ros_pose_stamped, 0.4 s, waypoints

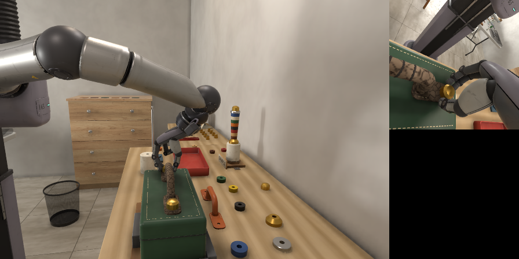R 485 -199 940, 1 0 -100, -86 51 -1, 23, tips 12 21 104, 20 56 105, 5 57 105, -8 37 46. Base. Camera 454 -783 1168, 17 96 -21, 99 -17 2
pose: {position: {x: 0.4847, y: -0.1990, z: 0.9403}, orientation: {x: -0.496, y: 0.868, z: -0.003, w: 0.003}}
gripper: {position: 0.0231}
thumb: {thumb_x: 0.0121, thumb_y: 0.0209, thumb_z: 0.1041}
index: {index_x: 0.0201, index_y: 0.0565, index_z: 0.1050}
middle: {middle_x: 0.0055, middle_y: 0.0568, middle_z: 0.1054}
ring: {ring_x: -0.0082, ring_y: 0.0365, ring_z: 0.0465}
base: {forward: 0.0000, left: 0.0000, turn_left: 0.000}

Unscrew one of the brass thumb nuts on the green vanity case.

pose: {position: {x: 0.4846, y: -0.1999, z: 0.9417}, orientation: {x: 0.002, y: 1.000, z: 0.002, w: -0.001}}
thumb: {thumb_x: 0.0125, thumb_y: 0.0216, thumb_z: 0.1041}
index: {index_x: 0.0201, index_y: 0.0562, index_z: 0.1049}
middle: {middle_x: 0.0055, middle_y: 0.0578, middle_z: 0.1054}
ring: {ring_x: -0.0082, ring_y: 0.0355, ring_z: 0.0485}
base: {forward: 0.0001, left: 0.0002, turn_left: 0.000}
